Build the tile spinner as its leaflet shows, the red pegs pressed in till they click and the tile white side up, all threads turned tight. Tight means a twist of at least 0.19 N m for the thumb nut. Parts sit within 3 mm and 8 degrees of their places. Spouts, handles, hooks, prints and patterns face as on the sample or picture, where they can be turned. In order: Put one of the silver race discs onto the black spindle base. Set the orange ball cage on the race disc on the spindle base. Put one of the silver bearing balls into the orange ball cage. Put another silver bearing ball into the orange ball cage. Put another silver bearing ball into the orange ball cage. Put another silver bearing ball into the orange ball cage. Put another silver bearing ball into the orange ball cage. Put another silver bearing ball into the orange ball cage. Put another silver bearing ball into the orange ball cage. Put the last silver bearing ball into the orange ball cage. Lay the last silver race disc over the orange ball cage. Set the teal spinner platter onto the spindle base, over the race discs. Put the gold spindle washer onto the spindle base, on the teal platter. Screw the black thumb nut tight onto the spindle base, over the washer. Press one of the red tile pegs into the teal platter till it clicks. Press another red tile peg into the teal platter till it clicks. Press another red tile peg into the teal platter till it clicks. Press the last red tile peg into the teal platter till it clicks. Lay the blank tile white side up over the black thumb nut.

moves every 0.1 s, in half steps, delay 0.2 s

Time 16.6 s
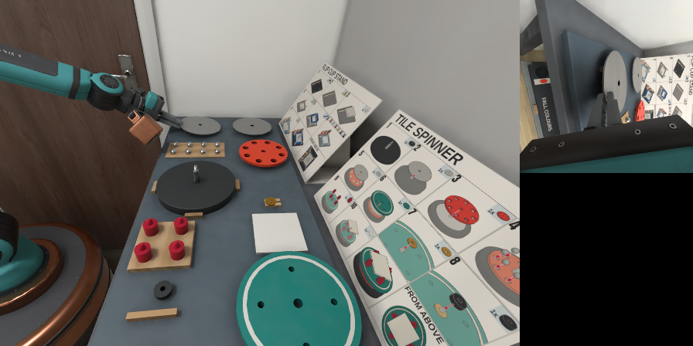C536 R440594444578553533549415520005

R497498499
R498490501
R501480502
R508458503498500505500
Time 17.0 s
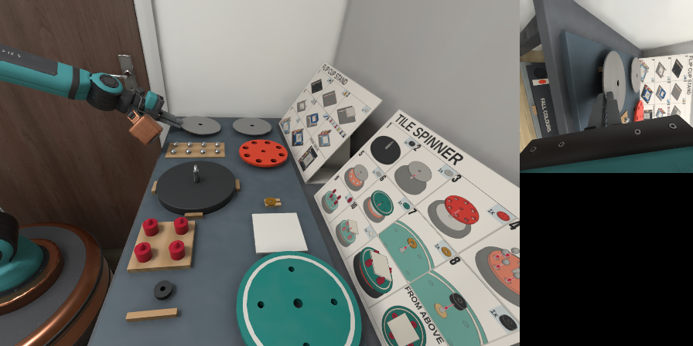C536 R440594444579552533548415520004

R516442506495500509500
R523434507492502517500
R526442510489502524500
R533444512485502535500
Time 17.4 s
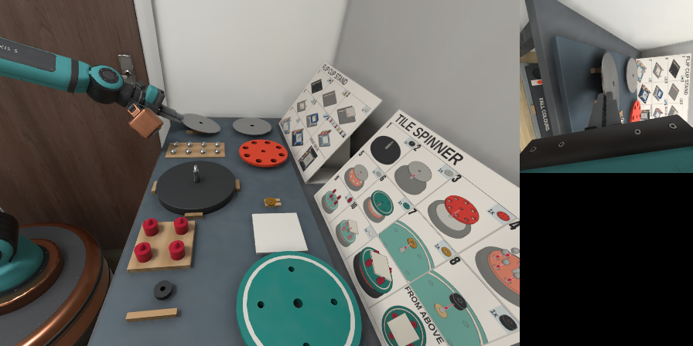C536 R441586445577555532551416521003

R542444517479500546500
R554442524476500556500
R562446527476500561500
R570454531476500561500
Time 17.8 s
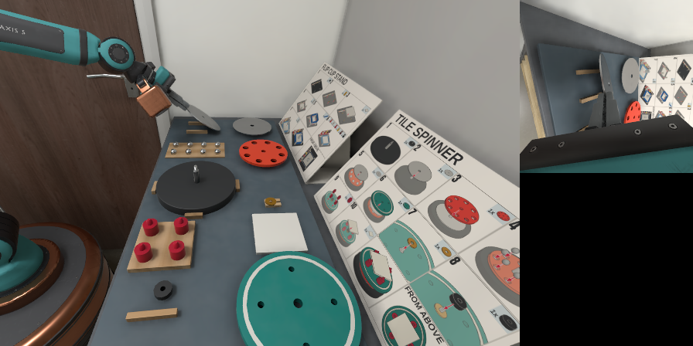C536 R447576447563574525568433528002

R573464532476498561500
R567474528479498553500
R555484522483500540500
R533492512491500524500
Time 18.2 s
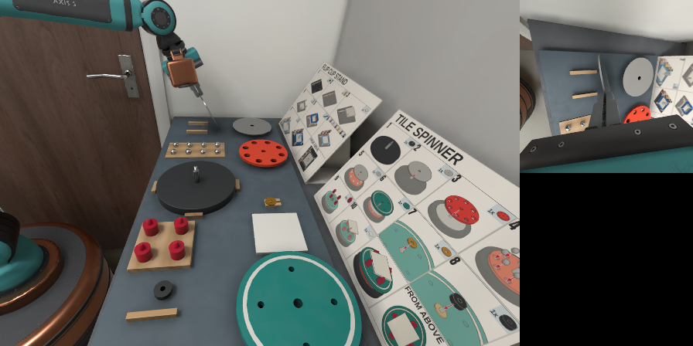C536 R459568453530594512587467536002

R515498504496502511500
R504500498
hold
hold
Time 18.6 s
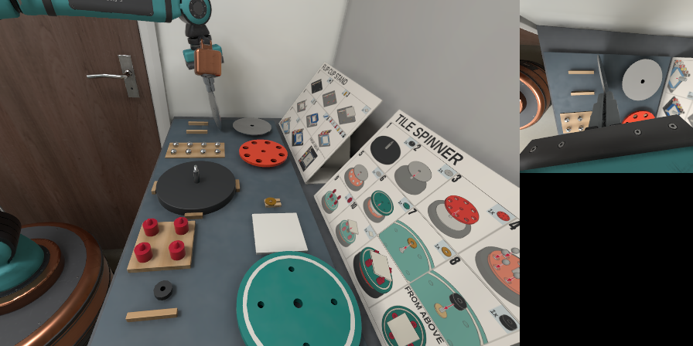C536 R465566455516599507591483538002

R502500499500500500509
R502504499500500500509
R504514498500500500509
R504526500499500498509
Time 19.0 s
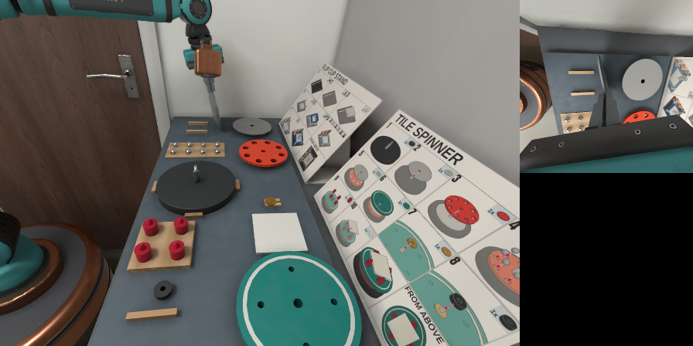C536 R465566455516599507591483538003

R506536499499500498509
R506538499497502499509
R505530498498502501509
R504520498498502501509
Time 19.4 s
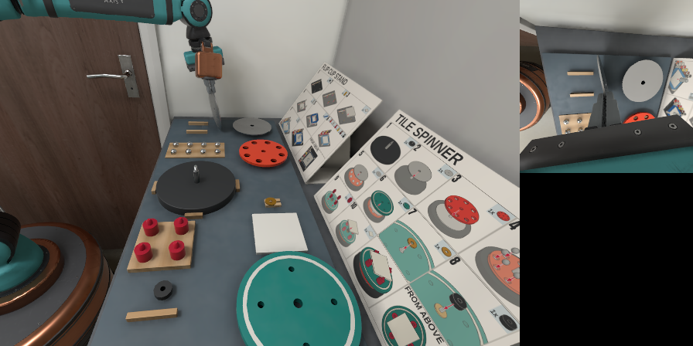C536 R465569455516598507591483538003

R503512497499500498509
R501506497499500498509
R501504497499500498509
R503504497499500498509
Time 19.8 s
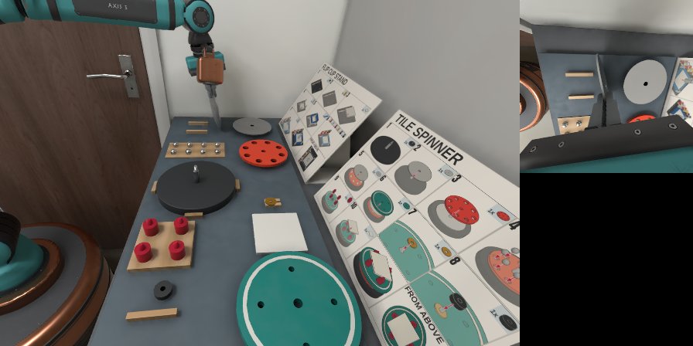C536 R465572455515599507591484538003

R503504497499500498509
R501504497499500498509
R501504497499502498509
R501504497499502498509
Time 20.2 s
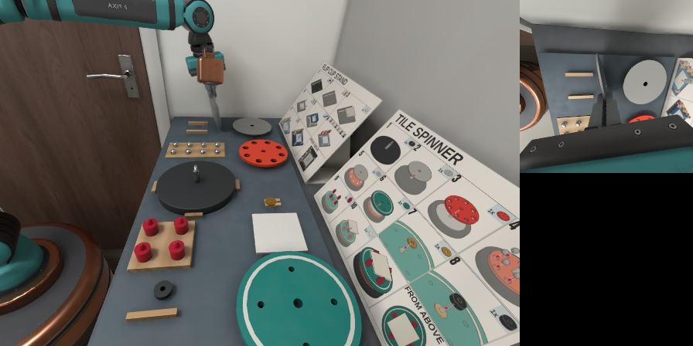C536 R466572455515599507591484538004

R501504497499502498509
R501504497499500498509
R501504497499500498490
hold
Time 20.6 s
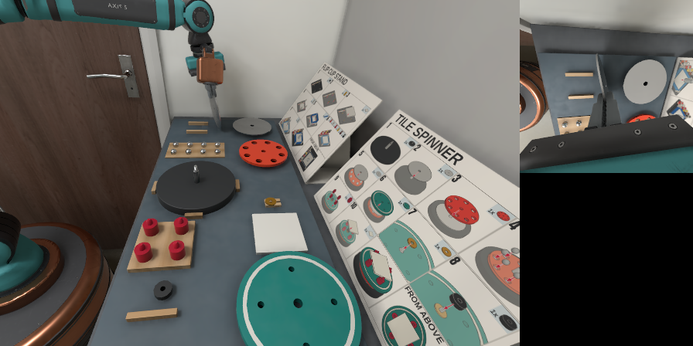C536 R465572456515599506591484538003

hold
R501500497
R500496496501500497500
R498482495503500492500
R494466487506500484500
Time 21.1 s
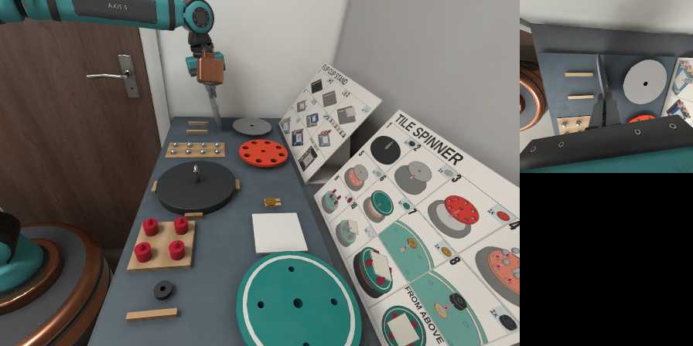C536 R466572455515599506591484538002

R488450464510502474500
R485448437515502465500
R484460398519502454500
R483476370521502447500
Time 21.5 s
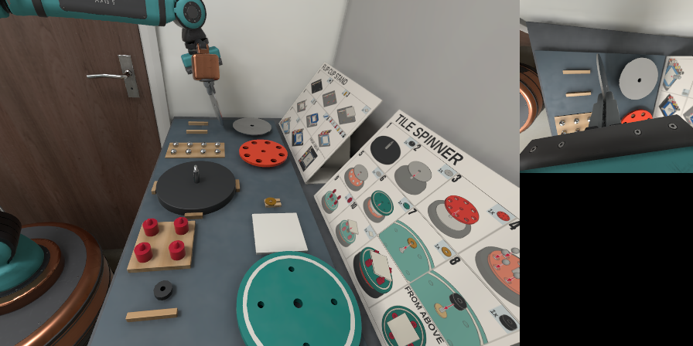C536 R465566451528595512588470536002

R480488349522502440500
R479492341524502439500
R481498340524504439500
R483502346521506443500
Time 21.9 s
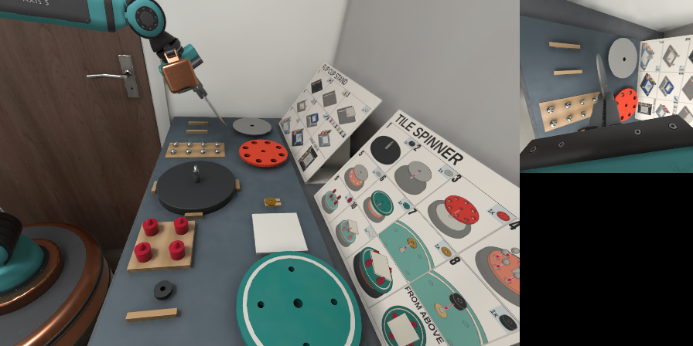C536 R462564427558578524572437529002

R486508369515508450500
R490510391513510459500
R492512412510510467500
R494512426508510474500
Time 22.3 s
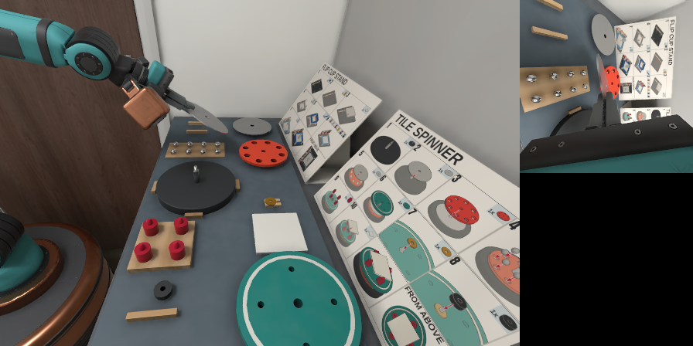C536 R459565403579553529550415519002

R494510437506508478500
R495510450505506482500
R496508456504506483500
R494506461504506485500
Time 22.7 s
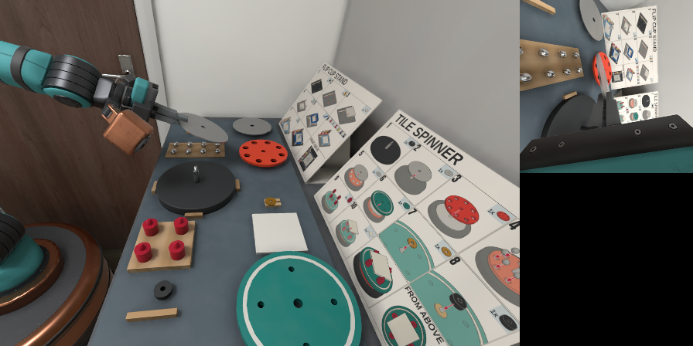C536 R459568392587540527538409513002

R495504463504506485500
R494504461504504485500
R496506456505504482500
R495508450505506482500
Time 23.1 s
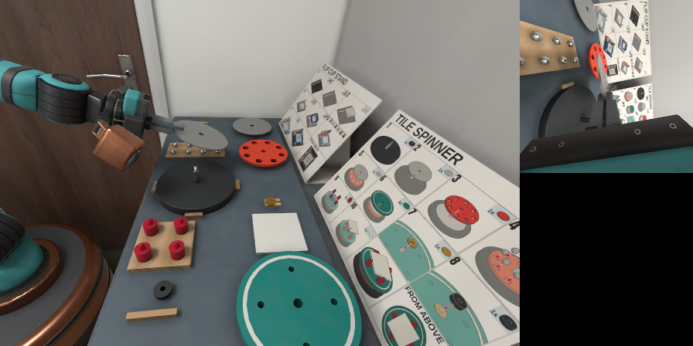C536 R458570385591532525531405509002

R497512443506506480500
R495518434506506480500
R496522432505504481500
R498524435504502485500
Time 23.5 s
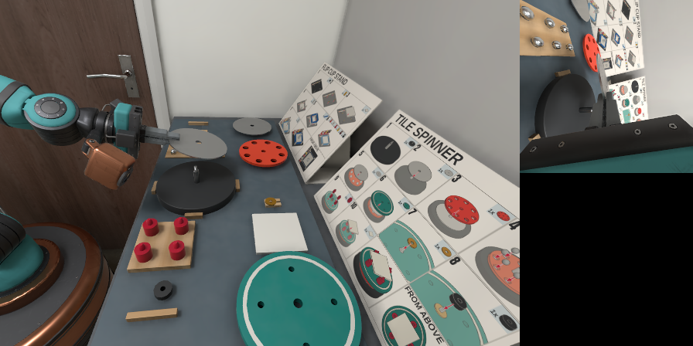C536 R458573375595521524521402505002

R498520451501502488500
R498512466
R497504484
R497498493501500497500
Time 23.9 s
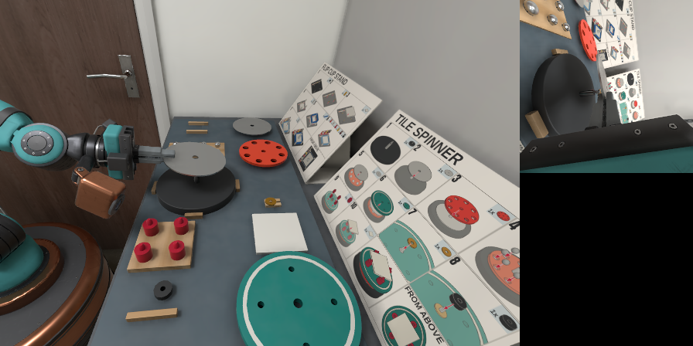C536 R458577366596514523514401504002

R499496498
hold
hold
hold
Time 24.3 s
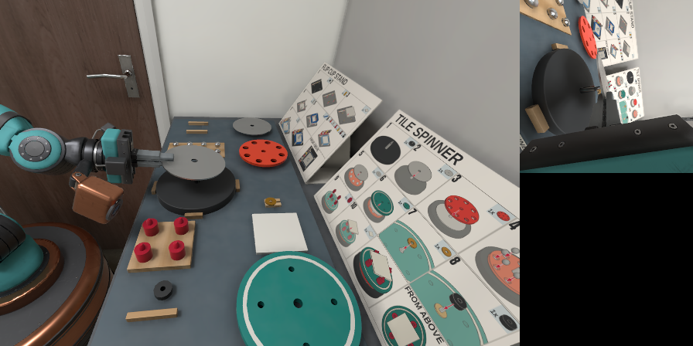C536 R458577365596514523514401503002

R497496499500500496500
R496496500
R496496502
R496494502
hold
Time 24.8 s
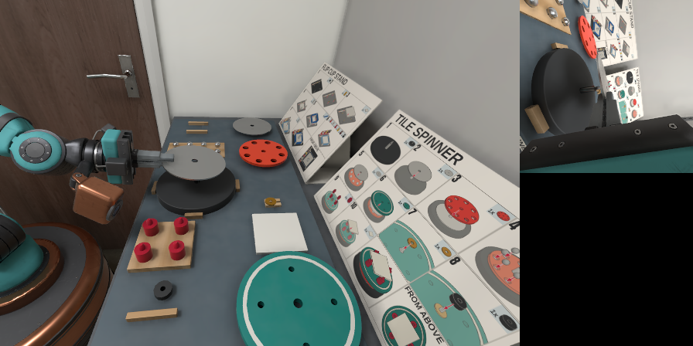C536 R458578365596513523513401504002

hold
R500502500
R500510500
R502518499
R500520500
